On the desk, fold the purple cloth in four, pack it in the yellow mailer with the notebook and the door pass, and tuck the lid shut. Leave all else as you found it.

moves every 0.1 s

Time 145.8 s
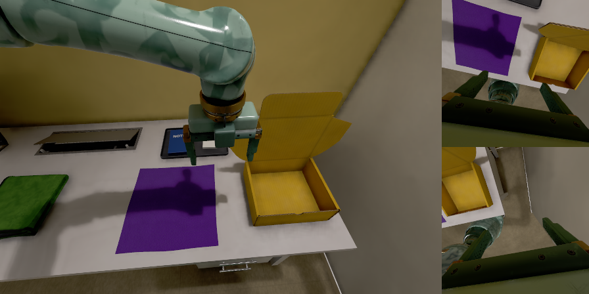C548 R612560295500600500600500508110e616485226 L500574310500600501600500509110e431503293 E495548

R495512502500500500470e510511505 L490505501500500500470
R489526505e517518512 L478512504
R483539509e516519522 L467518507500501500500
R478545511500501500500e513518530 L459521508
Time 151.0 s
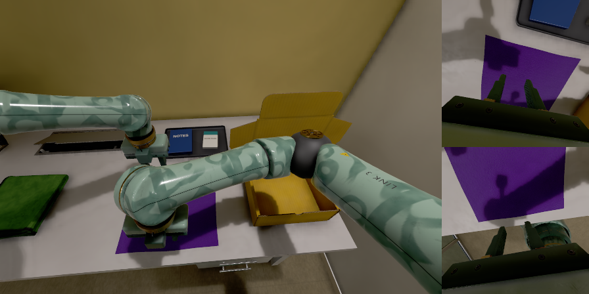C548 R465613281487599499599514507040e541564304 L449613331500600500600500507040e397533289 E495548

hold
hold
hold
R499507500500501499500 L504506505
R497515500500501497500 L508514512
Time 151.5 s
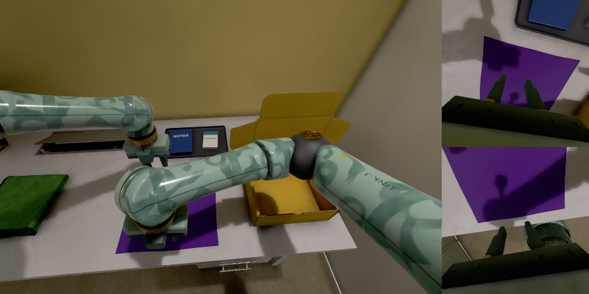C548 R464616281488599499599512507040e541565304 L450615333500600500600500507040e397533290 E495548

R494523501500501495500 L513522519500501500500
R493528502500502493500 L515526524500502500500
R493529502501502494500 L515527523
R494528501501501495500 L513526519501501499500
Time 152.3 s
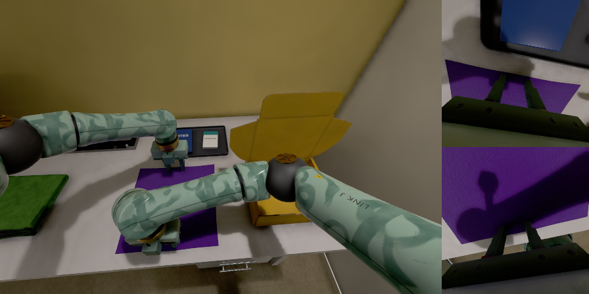C548 R461635282500600499600500504040e531574297 L458634346500600500600500504040e414549296 E495548

R500504499 L500504499
hold
hold
R500501500 L500501500
R500502500
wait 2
R500502499 L500502499
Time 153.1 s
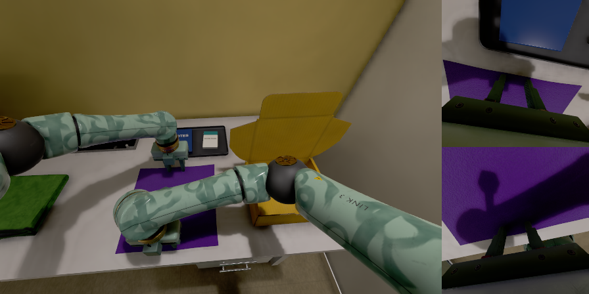C548 R460636282500600500600500504040e532575296 L458634346500600500600500504040e414550297 E495548

R500502499500500500490 L500502498500500500490
R500502498500500500490 L500502498500500500490
R500502498500500500490 L500502498499500500490
R501502498500500500490 L500502498499500500490
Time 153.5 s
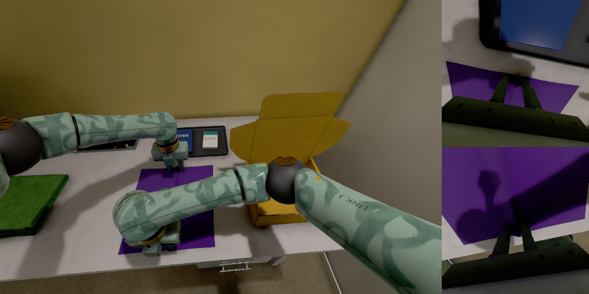C548 R460636282500600500600500504023e531575296 L458634346500600500600500504026e414550297 E495548

R501502498500500500490 L500502498500500500490
R500502498500500500490 L499502497500500500490
R500502498500500500493 L499502497500500500492
R500502498500501500494 L499502498500500500495
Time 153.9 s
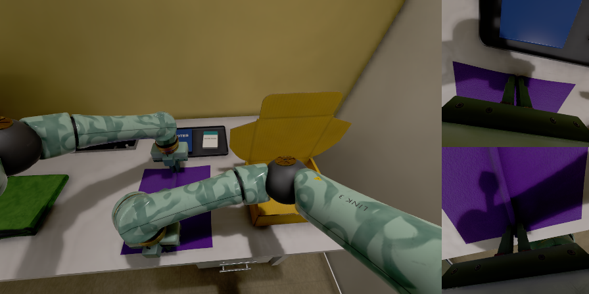C548 R460636281500600500600500504009e531575296 L458634345500600501600500504006e413550296 E495548

R501502498500501500495 L500502498
R501502498500500500495
R501501498 L499502498
R500497498 L499498498
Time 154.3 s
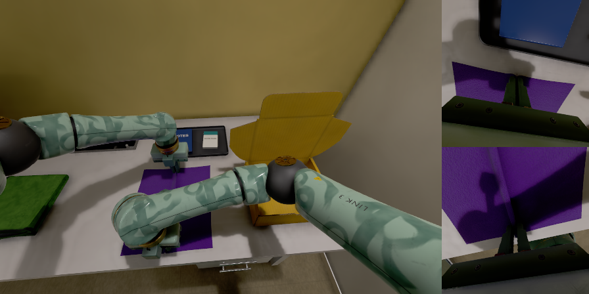C548 R461636281500600500600500504009e531575296 L458634345500600501600500504003e413550296 E495548

R499493499 L499494498
R499489499 L499489499
R499487499 L499486500
R499488500 L499487500
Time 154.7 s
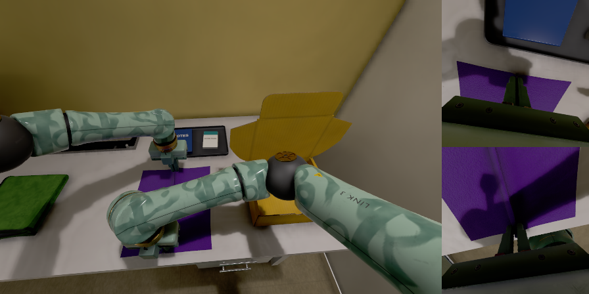C548 R460632280499600500600501504009e531572297 L457630344500600501600500504003e412547296 E495548

R499490500 L499490500
R500494499 L499494500
hold
R500499500
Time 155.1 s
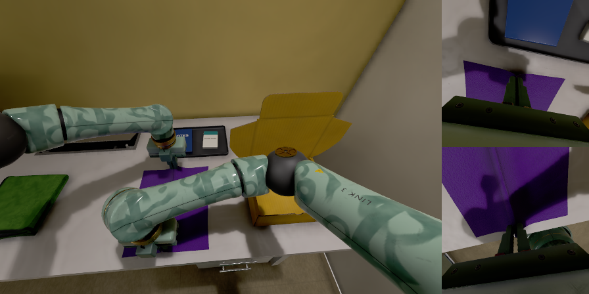C548 R460629280500600500600500504009e530570298 L457628344500600500600500504003e411545296 E495548

hold
hold
hold
R496489500499500504500 L496488500499500504500
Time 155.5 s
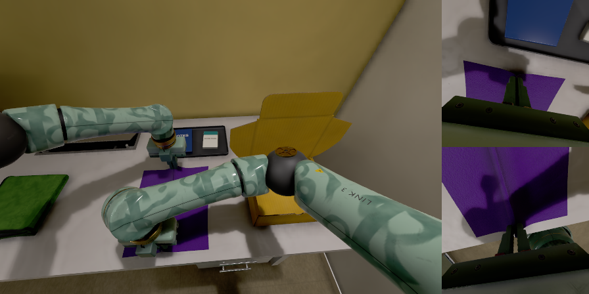C548 R460628280499600500600501504009e530570298 L457627344499600500600501504003e411545296 E495548

R490476501499500508500 L490475501499500509500
R485464501499499512500 L485463502499500513500
R479457501499499515500e506493505 L480457501499500515500e508464503
R473457500499500516500e500496502 L472457500499499516500
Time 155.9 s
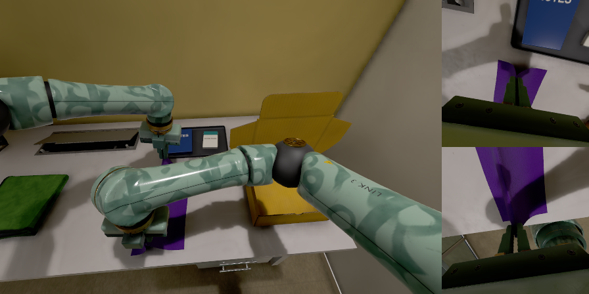C548 R452612281480598498598520504009e533567301 L449611345480598499598520504003e413534297 E495548

R468461499500499516500 L465460499499499517500
R464468497500498515500 L461467497499499515500
R466477496499499514500 L462476496499499514500
R479492497499499511500 L476492497499499511500
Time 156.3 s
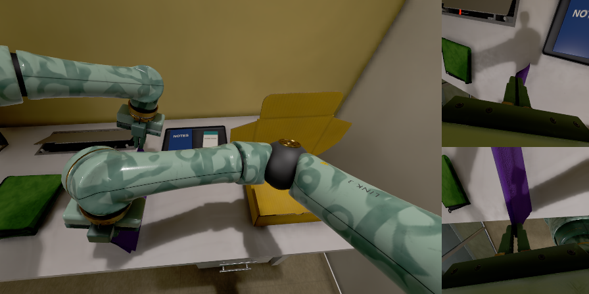C548 R438600280460592497591540506009e529566299 L434599344460592498591540506003e412523295 E495548

R495507499499499508500 L493506499499499509500
R513521501500500506500 L511521500499499506500
R525529501 L523529501
R530531501500500501500 L530530502500500502500
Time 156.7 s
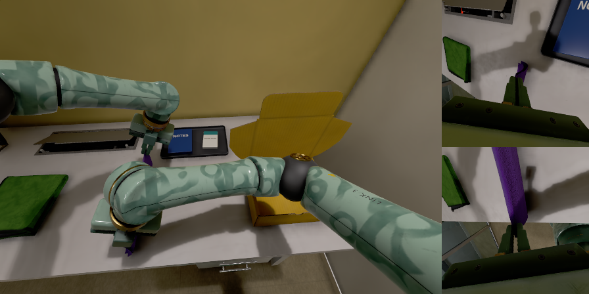C548 R444610281453588497588547506009e537575298 L439609344454588496588547506003e419528298 E495548

R532530501e536524494 L533529502
R534529502 L535529501
R534528502 L535528501
R533527502 L533527501
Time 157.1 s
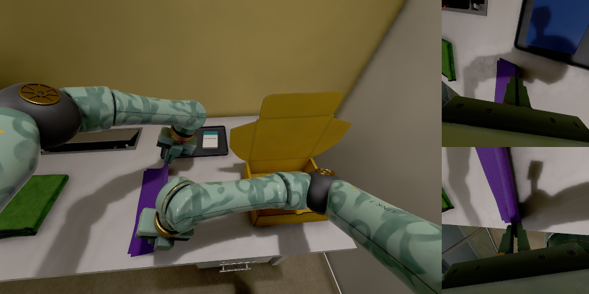C548 R459623282453588496588547506009e553585295 L454621345453588496588548506003e434539301 E495548

R532526501 L532526501
R527522501 L527522501
R519516501 L519515501
R510509500 L510508501
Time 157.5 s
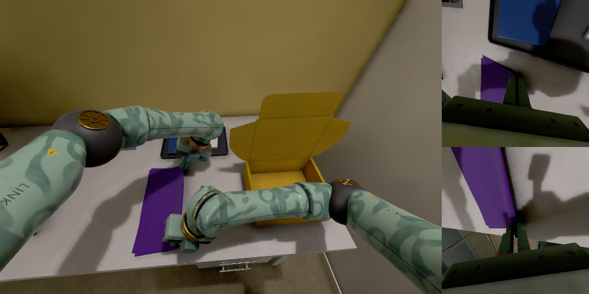C548 R469631282453588496588547506009e566589291 L465630346453588496588547506003e446549300 E495548

hold
hold
hold
hold
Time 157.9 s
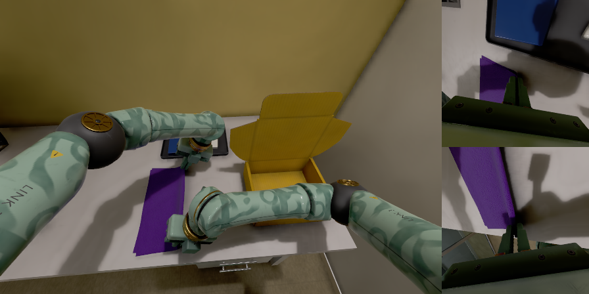C548 R469632282454589496588547506009e567589291 L465630346453588496588547506003e448550300 E495548

R500499500500500501521 L500500499500500500527
hold
hold
hold
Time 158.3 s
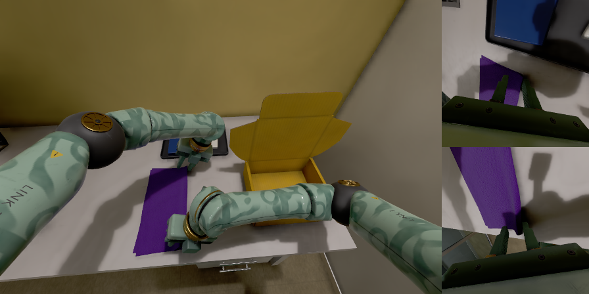C548 R469631282453588496588547506030e567590291 L465630346453588496588547506030e447550300 E495548

R501499500500500499500 L500497500500500499500
R505490500500500496500 L504489500500500496500
R509480501501498492500 L506481500500502492500
R510474505504493489500 L500475497500507487500
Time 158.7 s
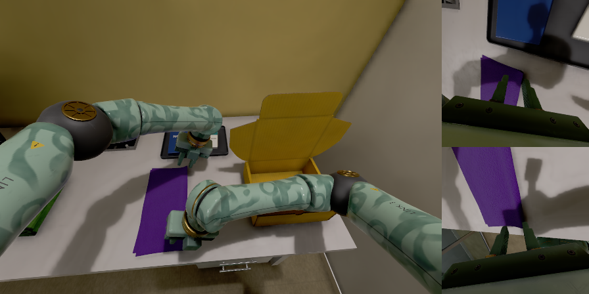C548 R472626283460592497591540509030e566585294 L466625346460592498592540504030e443546301 E495548

R509473509507487488510 L491473492500513485510
R505476514510480488500 L477477485499521484500
R500482517512474489500 L466483480499527484500
R497485519513471490500 L460485477499531484500
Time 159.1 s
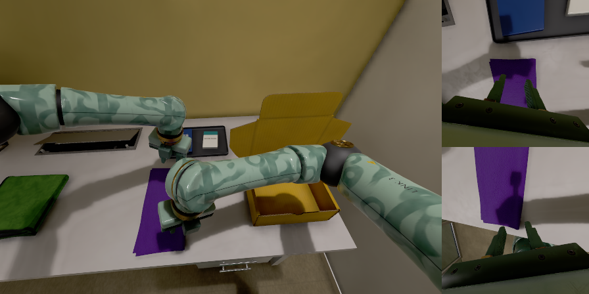C548 R473616290476597502588521544040e558571304 L455616339484598506594517471040e414536297 E495548

R496485519513470491500e481479508 L459486476499532485500
R496487521511469492500e485486505 L462489475498533487500
R495490523510468494500 L468491473498534489500
R492494525507466497500 L478494472500535491500
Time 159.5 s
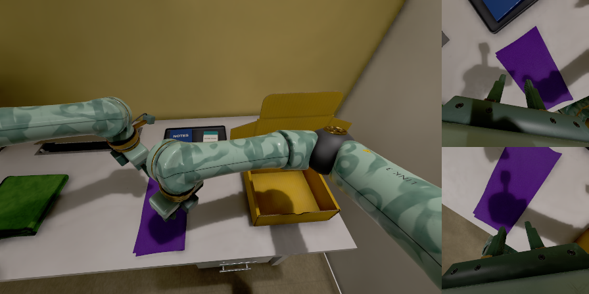C548 R471611299484598508558503582040e552564306 L440611328506600507569501428040e386537281 E495548

R491498527504464499500 L486497471501536493500
R490501527501464500500 L491499471501536495500
R490502526501464500500 L493500471501536497500
R492502521501470501500 L495500476501530497500
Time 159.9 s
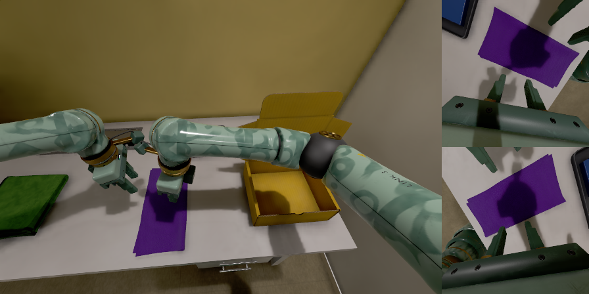C548 R467612311483598501508501600040e549566305 L437611315516599503522500403040e375541268 E495548

R494501516501478501500e493506496 L497500481501522498500
R497500508501488500500e495504497 L499499490500512499500
hold
hold
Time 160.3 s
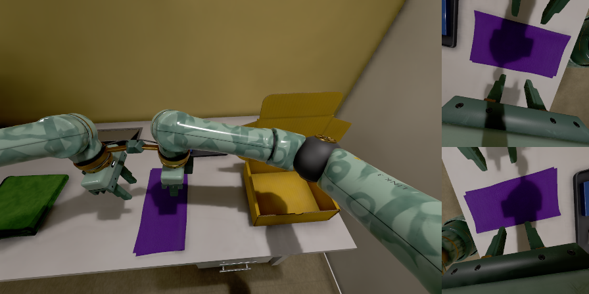C548 R466612314483598499493500600040e547568304 L436611312518598501507500400040e373542265 E495548

R500500500 L500500500500500500500
hold
hold
R502511500500499500500 L504511499
R503523500 L508524499500499500500
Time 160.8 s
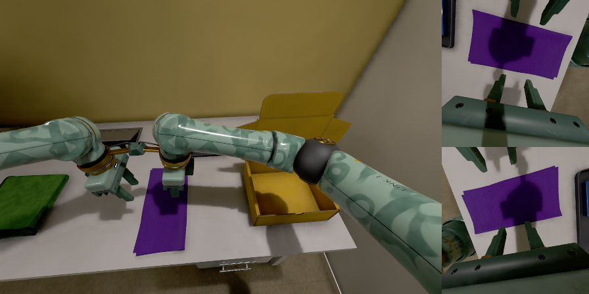C548 R466616315483598499492500600040e547569304 L437615312518598501507500400040e373543266 E495548

R504534500500499500500 L510535499500498500500
R505539499500498501500 L511539499
R504536499 L509537498501499500500
R502527500500499500500 L506528498501499500500
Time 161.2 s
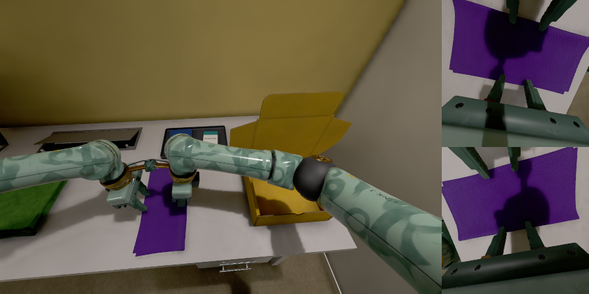C548 R468631314482598498490501600040e548578299 L441630312517598501509500400040e377551269 E495548

R501518499 L502519499
R500511499 L501511499
R501505499 L500505500
L500502499
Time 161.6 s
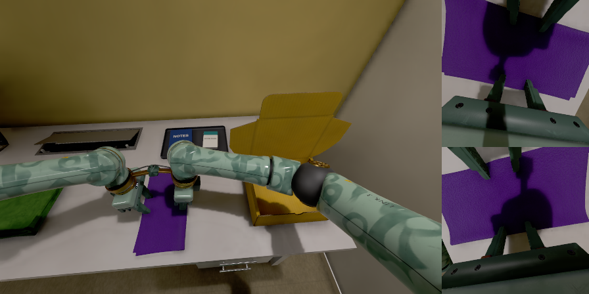C548 R468636314482598498490500599040e548581298 L441634312518598502510501400040e378554270 E495548

R500501500
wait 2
R501501500
R501501500500500500490 L501501499499500500490
R502502500500500500490 L502501499499500500490
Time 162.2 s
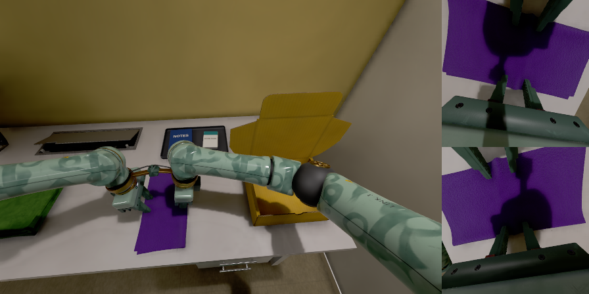C548 R468635314482598498490500599030e548581298 L441634312517598502510500400030e378554270 E495548

R502502500500500500490 L502501500500500500490
R502501500500500500490 L502501500500500500490
R502501500499500500490 L502501499499500500490
R502502500499500500490 L501501499499500500490
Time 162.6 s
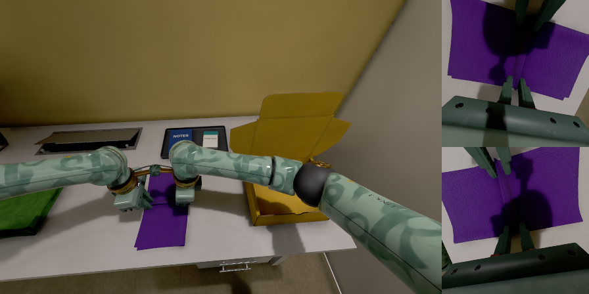C548 R469635314482598498489500599018e549581298 L442634312517598502510500400013e378554271 E495548

R502502500500500499491 L501501499500500500493
R502502500500500499495 L502501499500500500495
R502502500500501500495
L501502500
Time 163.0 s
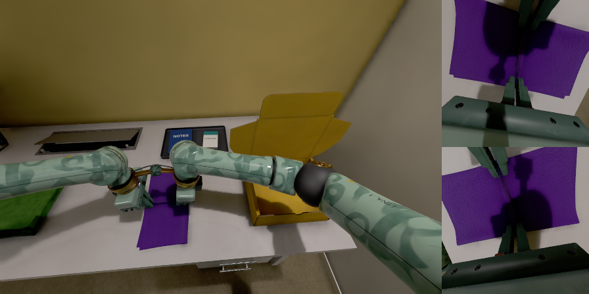C548 R469635315482598498490500600008e550581298 L443634312517598502510500400006e379554271 E495548

R502500500 L502501500
R502495501 L501495500500500500490
R502488502 L500488501
R501484502 L500485501
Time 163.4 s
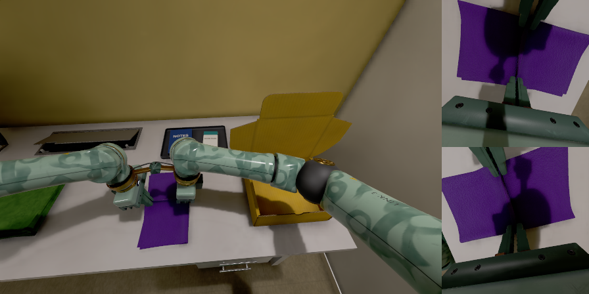C548 R470633315482598498490500600008e550580298 L443632312517598502510500400003e378553271 E495548

R500484501 L500484501
R500490501 L500490500
hold
hold
hold
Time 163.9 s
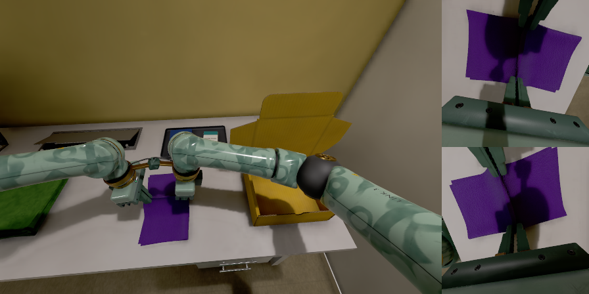C548 R470629315482598498490500600008e550577300 L443628312517598502510500400003e378551271 E495548

R499487502501499500500 L498488503501500500500
R498474506503499500500 L497475507502500500500
R497463511504500500500 L496463512504500501500
R497457515505501500500 L496456516505500501500e497476500
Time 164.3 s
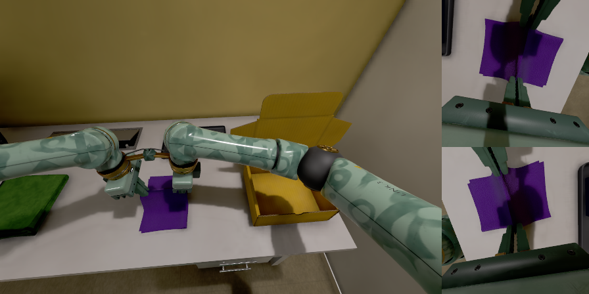C548 R469622317482598501490497599008e550572303 L442620315517598504510503401003e377547270 E495548

R499456523506501500500 L498456524506501501500
R502461530508501500500 L501461532507501501500
R505470534508501500500 L505470536508501501500
R507478534509501501500e503491504 L507478535509502501500
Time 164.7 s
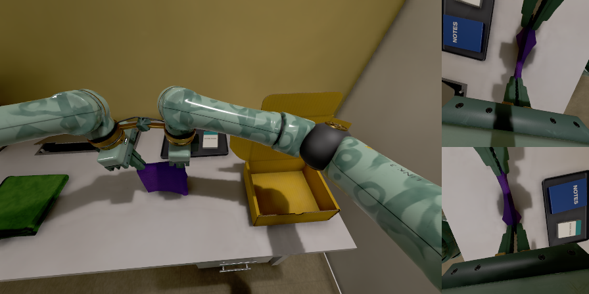C548 R470603330482598512491486599008e549561307 L442601328516598515509514401003e379539274 E495548

R506493520509501501500 L506493521509501501500
R505510502508501501500 L504510503509500501500
R504522486508501501500 L503522486508500500500
R503529475507500500500 L502529475508501500500
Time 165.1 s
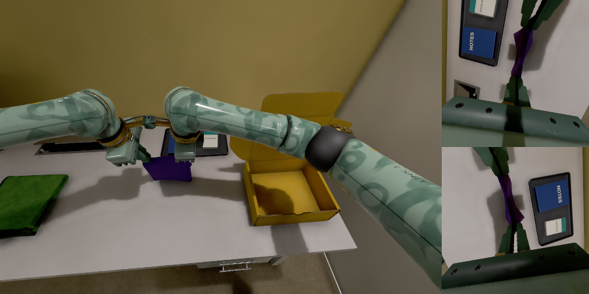C548 R472605333481595524493474596008e553564306 L445603331515595527507526404003e379541274 E495548

R503530469507500500500 L502531469507500501500
R503529467507500500500 L502529466507500501500
R504528467507500501500 L503527466507500500500
R503528466507500501500 L503527466507500500500
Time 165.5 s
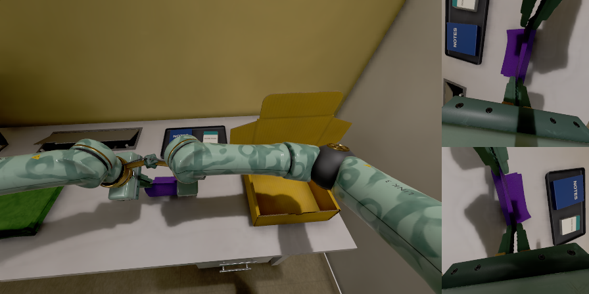C548 R473618319480592535493463593008e556574302 L446616318515592537507536407003e374549266 E495548

R503527466506500500500 L502527466507500501500
R503525468506500500500 L502525468507500501500
R503520474505500500500 L502520473506500501500
R502515480504500500500 L501515480504500501500
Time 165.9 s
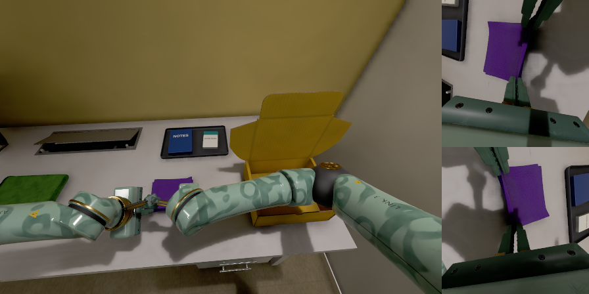C548 R474629306479588543493455589008e556583297 L447627304514588546506545411003e372558260 E495548

R501509489 L500508489502500500500
L500502497
R501500500
hold
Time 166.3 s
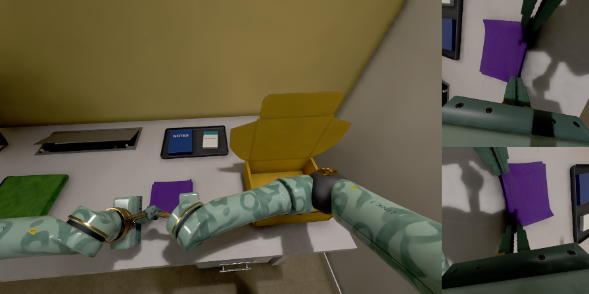C548 R474631303479587545493453588008e556585295 L447630301515587547506547412003e372560258 E495548

hold
R500499500500500500522 L500499500500500500527
hold
hold
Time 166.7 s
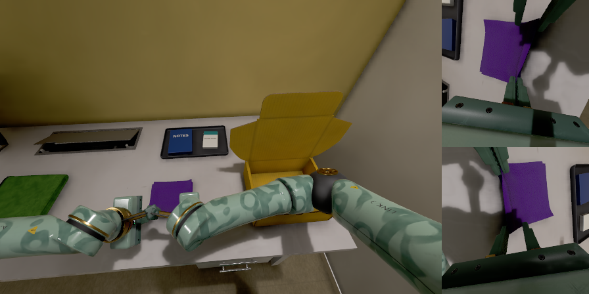C548 R474631303479587544493453588030e556585295 L447630301515587547506546412003e372560258 E495548

hold
L500500500
hold
R500499499 L500499499
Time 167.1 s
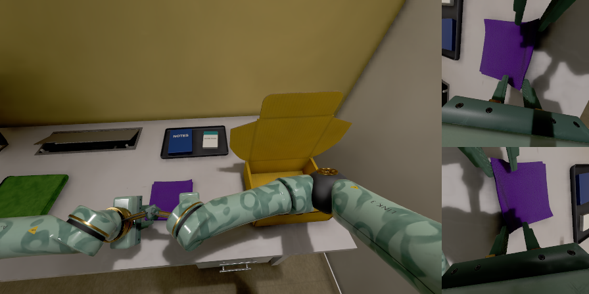C548 R474631303479587544493453588030e556585295 L447630302515587547506547412030e372560258 E495548

R501495497497500500500 L500495497497500500500e501493504
R501490496492500499500 L500490496492500500500
R501485495487500499500 L501485495487500500500
R501481495483501499506 L500481496482500500506
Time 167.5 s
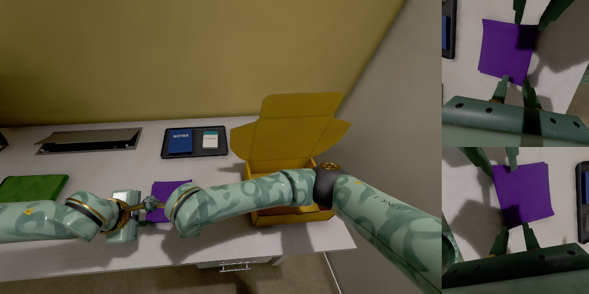C548 R474626302480593531493467594030e556582297 L447625300514593534507533406033e372555260 E495548

R501480499480501498500 L500480498479500499500
R500480502478500498500 L501480501478500498500
R499483502481500499500 L501483503481500498500
R499487502486500499500 L500487503486500499500
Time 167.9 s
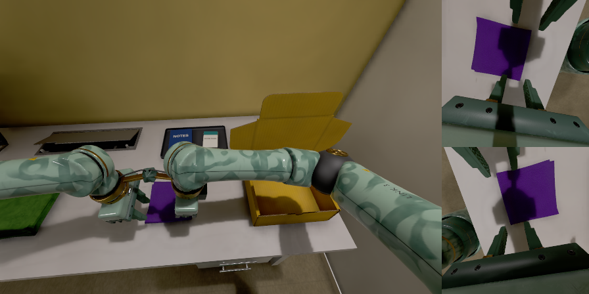C548 R474618302482598503493496600036e556575301 L447617300517598506507505400036e374547266 E495548

R500493501492500499500 L500492501492500499500
Re499502499
hold
hold
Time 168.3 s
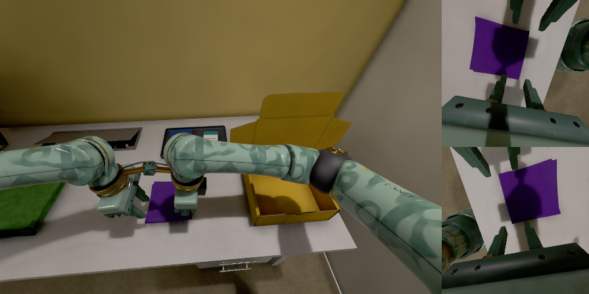C548 R474617302483599498493500600036e555575302 L447616301517599501507500400036e375545268 E495548

R500499500
hold
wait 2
R500509498 L500509498
R499520497 L500520496
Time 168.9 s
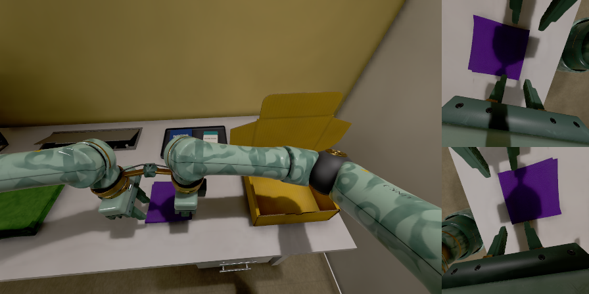C548 R474620302483599499493500600036e555576301 L447619300517599501507500400036e375546268 E495548

R499528496 L499527495
R499529496 L499529496
R499526497 L499526497
R499521498501499501500 L500521498
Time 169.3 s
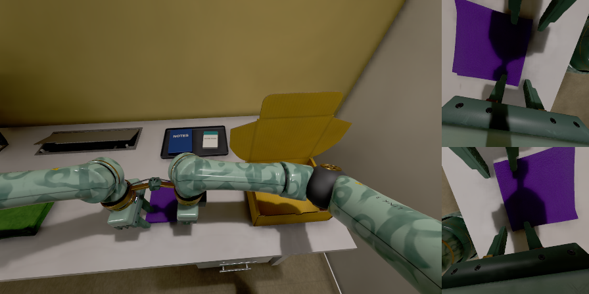C548 R474632301483599499493500600036e555583297 L446631299517599501507500400036e376553267 E495548

R500515499 L500515499
R501509499500500500500 L500509499
R500504500 L500503499
R500501500 L500501499
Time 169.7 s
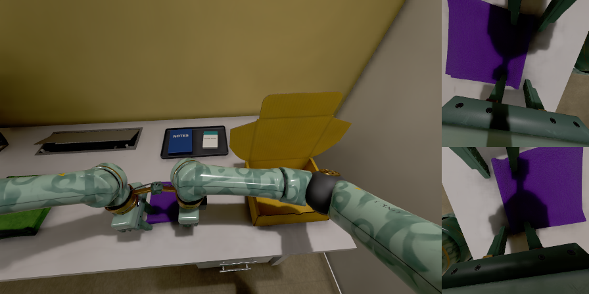C548 R473635301483598499492500600036e555585295 L446634299517599502507500400036e376555267 E495548

hold
hold
R501501500500500500489 L500501499500499500489
R501501500500500500478 L501501500500499500479
R502501499 L502501499499500500500
